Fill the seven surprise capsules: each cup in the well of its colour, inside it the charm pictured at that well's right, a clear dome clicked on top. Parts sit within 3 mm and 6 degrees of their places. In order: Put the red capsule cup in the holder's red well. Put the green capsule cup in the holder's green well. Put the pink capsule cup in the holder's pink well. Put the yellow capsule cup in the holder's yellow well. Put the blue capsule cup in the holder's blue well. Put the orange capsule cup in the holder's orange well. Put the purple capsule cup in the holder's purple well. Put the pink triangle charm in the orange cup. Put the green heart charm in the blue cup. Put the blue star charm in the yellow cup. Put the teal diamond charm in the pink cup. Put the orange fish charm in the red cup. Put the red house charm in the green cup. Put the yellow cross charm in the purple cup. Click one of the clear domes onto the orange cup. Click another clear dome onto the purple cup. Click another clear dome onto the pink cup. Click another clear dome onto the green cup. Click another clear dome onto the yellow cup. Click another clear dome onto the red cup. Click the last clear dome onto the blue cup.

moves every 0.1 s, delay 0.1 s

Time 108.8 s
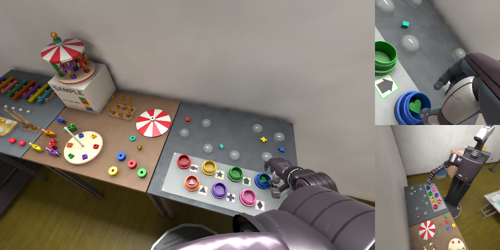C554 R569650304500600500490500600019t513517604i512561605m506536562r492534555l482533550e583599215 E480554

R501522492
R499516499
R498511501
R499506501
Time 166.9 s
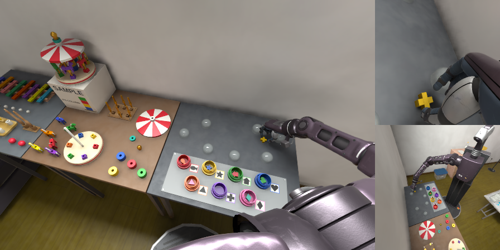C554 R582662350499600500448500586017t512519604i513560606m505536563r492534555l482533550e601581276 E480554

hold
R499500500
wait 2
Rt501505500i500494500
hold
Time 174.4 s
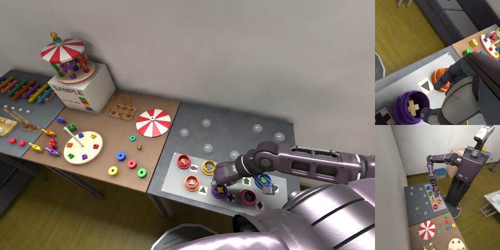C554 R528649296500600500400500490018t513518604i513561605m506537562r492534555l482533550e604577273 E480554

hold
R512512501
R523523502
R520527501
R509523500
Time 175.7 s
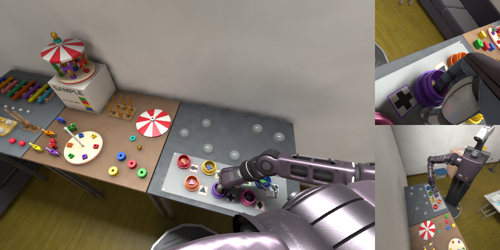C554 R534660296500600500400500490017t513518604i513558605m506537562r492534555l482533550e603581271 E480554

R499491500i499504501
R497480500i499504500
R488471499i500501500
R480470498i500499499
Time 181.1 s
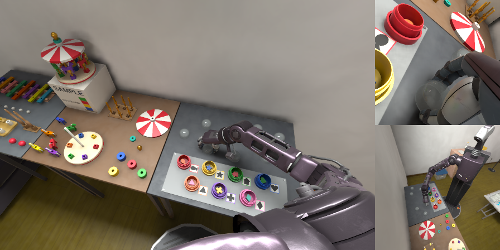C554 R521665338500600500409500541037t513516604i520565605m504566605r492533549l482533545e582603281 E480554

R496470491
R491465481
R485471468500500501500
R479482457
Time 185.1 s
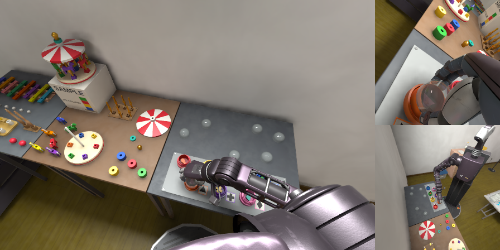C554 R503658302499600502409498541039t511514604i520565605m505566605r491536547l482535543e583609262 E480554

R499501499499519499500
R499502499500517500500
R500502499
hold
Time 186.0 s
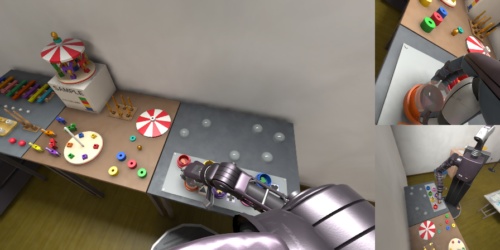C554 R503657302499600501419499558041t512513604i520566605m505566605r491536547l482535543e580613254 E480554

Rt500496500i500505500m500505500
Rt500489500i500511500m500511500r500500501l500500502
Rt501491500i500508500m500508500r500498505l500499503
Rt501495500i499503500m500503500r500499504l501498505
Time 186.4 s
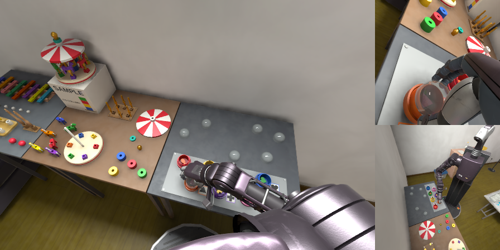C554 R503657302499600501419499558053t511507604i521572606m505573605r491536547l482535543e580613254 E480554

R500492500t501496500i499503500m500503500l500499503
R501479501m500502500r500499503l500500502
R510472507500503500500t500498500l500500501
R526476518500506499500r500499503l500500501
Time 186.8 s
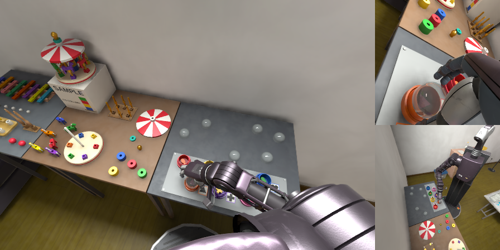C554 R504654302499600501419499558066t512500604i520578606m505579606r491534552l482533547e581612255 E480554

R540485527499509499500l500500501
R548493532499510500500l500500501
R550498533500511500500e528471502
R551500534500511499500l501500501e524473501
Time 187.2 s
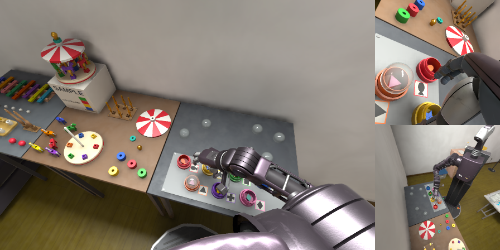C554 R517647311500600500425500566067t512499604i520579606m505579605r492533555l481533549e590603258 E480554

R550501534500511499500
R549504533500511499500
R544510529501510500500
R536516523501508499500
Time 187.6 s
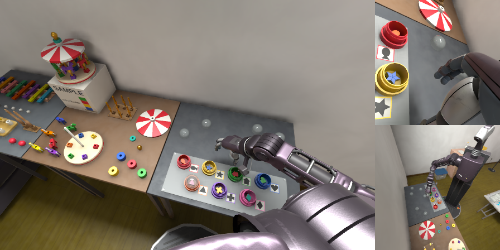C554 R537648324500600499435500576067t512499604i520579606m505579605r492533555l482533550e598593260 E480554

R522515515500505499500
R510509507
R502503502
hold
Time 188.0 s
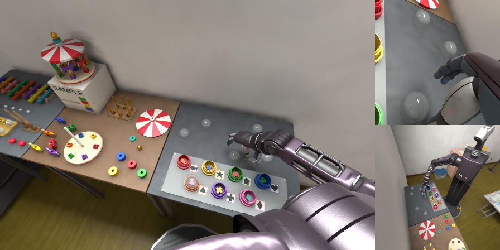C554 R547653330500600499442501581067t512499604i520579606m505579605r492533555l482533550e599591261 E480554

hold
R498515500t500505500i500496500m500495500
R498529500501500500500
R499533499t500505500m500495500
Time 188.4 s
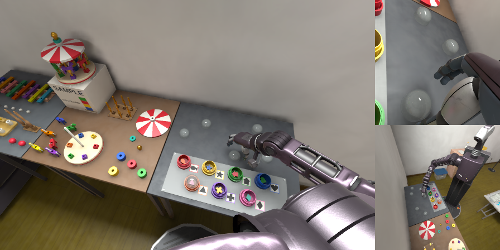C554 R547656331500600500442500581063t512501604i520577606m505576605r492533555l482533550e599592261 E480554

R499525499t500505500i500496500m500495500
R499515499t500505500m500495500
Rt500505500i500496500m500495500
Rt500505500i500496500m500495500
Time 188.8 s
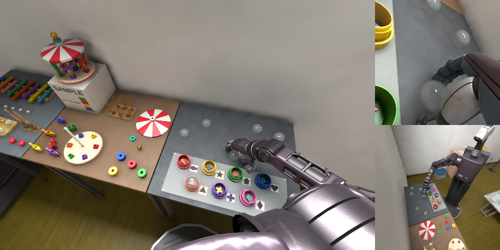C554 R547665330500600500442500581051t513507604i520572606m505570605r492533555l482533550e595597260 E480554

Rt500505500i500496500m500495500
Rt500504500i500496500m500495500
Rt500499500i500496500m500499500
Ri500495500
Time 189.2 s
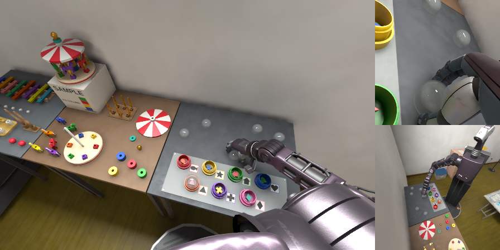C554 R547665330500600500442500581044t513510605i520568606m505566606r492533555l482533550e595598260 E480554

Ri500495500
Rt500507500i500498500m500496499
Rt502522496i500492498m500490497r500501498l500500499
Rt503534491i499486497m500484495r500500497l500500498
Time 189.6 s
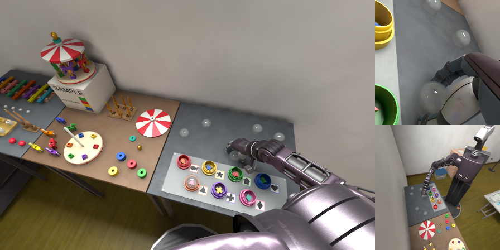C554 R547665330500600500442500581043t512510605i520565606m505565605r492533555l482533550e595598260 E480554

Rt503536489i498483496m500483494
Rt503536489i498480496m499481494r500500498l501500498
Ri498480495m499481494r500500498l501500498
Rr500500498
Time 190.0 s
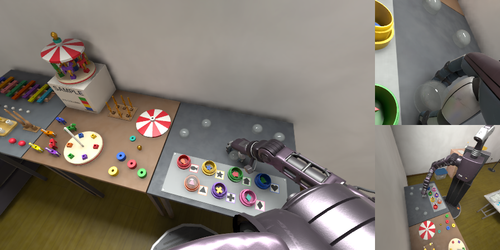C554 R547665330500600500442500581037t513514604i520564605m505563605r492534552l482533547e595598260 E480554

R499493500t503535488r500500498l500500498
R498481499500499500500
R495470492500498500500r500500498l500500498
R490465482500496500500
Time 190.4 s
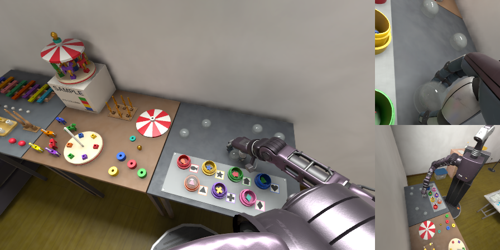C554 R547661330500600501441500581037t513513604i520563605m505562605r492533550l482533545e596596260 E480554

R483471471499495500500
R477482460499494500500
R473493454500494500500r500501499l500501499
R472498451500494500500
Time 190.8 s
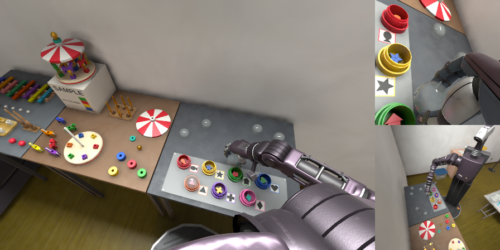C554 R540651318500600500436500576037t513513604i520563605m505562605r492533549l482533544e600591255 E480554

R473500454500494500500
R475502457499494500500
R480506467499495501500
R486512478r500501499l500501500
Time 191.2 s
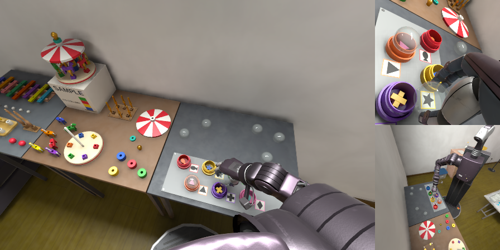C554 R531651300500600500430500571037t513513604i520563605m505562605r492534548l482534543e598595243 E480554

R493512489500499500500
R497508496
hold
hold
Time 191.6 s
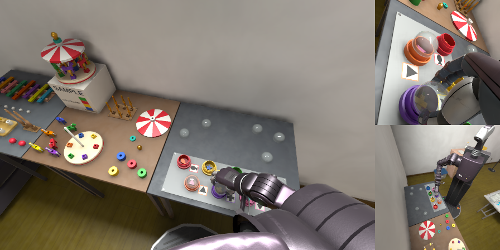C554 R528655296500600500429500570039t513512605i520564605m504563605r492535547l482535543e595597239 E480554

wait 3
R499500501
hold
R499500501
hold
hold
R498501500
R497502500
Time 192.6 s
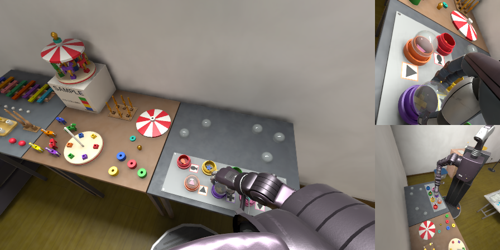C554 R528655296500600500429500570040t512511604i520564605m504563605r492535547l482535543e595597239 E480554

R497503500
R498502501
hold
R499501501
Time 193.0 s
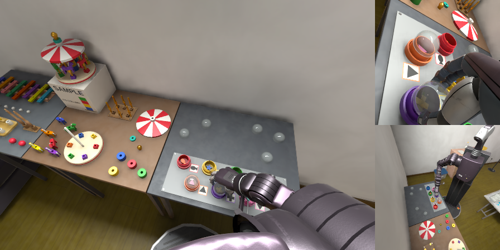C554 R528656296500600500429500570040t512511604i520564605m504563605r492535547l482535543e595598239 E480554

R499501500
R499501500
R499501500
R499502500
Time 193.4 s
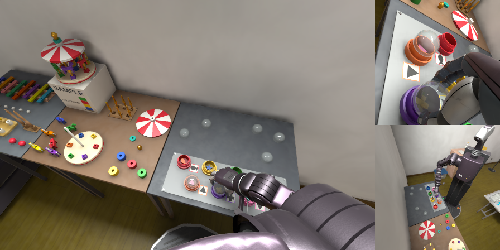C554 R528656296500600500429500570040t512511604i520564605m504563605r492535547l482535543e594598239 E480554

R499502500
R499502500
hold
hold
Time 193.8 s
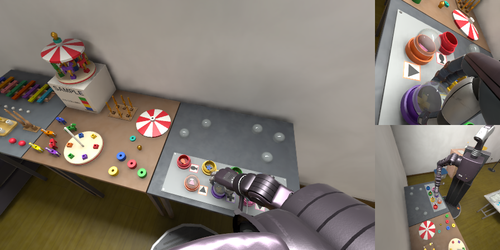C554 R528657296500600500429500570040t512511604i520564605m504563605r492535547l482535543e594598239 E480554

hold
R499504500
R499509500
R500513500
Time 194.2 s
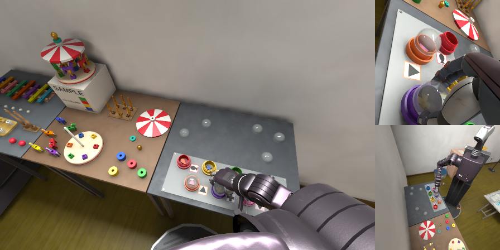C554 R528657296500600500429500570040t512511604i520564605m504563605r492535547l482535543e594598239 E480554

R500516499t503538488i498482496m501484495r499501500
Rt504538488m500483495
R501514499
hold
hold
